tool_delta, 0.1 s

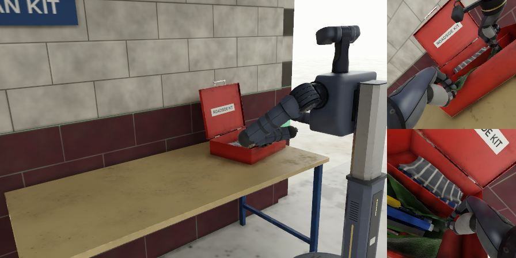R 458 619 2025, -2 100 1, -72 -2 70, 0, tips 15 39 125, 16 54 126, 7 45 63, -10 43 56, -22 41 51. L 395 591 1786, -31 88 37, 57 48 -67, 0, tips 16 -45 122, 20 -58 125, 4 -56 124, -13 -53 122, -28 -54 109. Base. Camera 697, -1 25 97, 100 4 0

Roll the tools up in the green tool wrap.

R500501496502499500500t502522492i504478491m500500500r500500500l500500500 L500500500t501491496i500509497m500502499r500499500l500500500 B500500500
